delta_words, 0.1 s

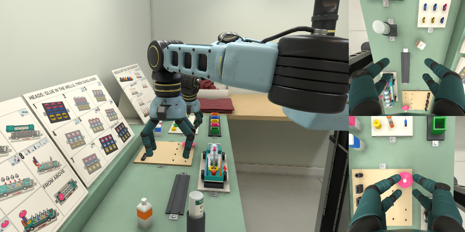R 64 343 1036, 5 94 33, 99 0 -15, 22, tips 18 -19 131, 19 19 131, -19 19 131, -19 -19 131. L -16 249 566, 0 100 0, -99 0 14, 69, tips 19 43 131, 19 -43 131, -19 -43 131, -19 43 131. Base. Camera 450, 0 28 96, 100 1 0

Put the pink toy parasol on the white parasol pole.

R left 4 down 27 away 20 tipnear 1 open 1t500500500i500501500m500500500r500499500 L right 0 tipaway 0 open 1i500500500m500500500r500500500 B500500500
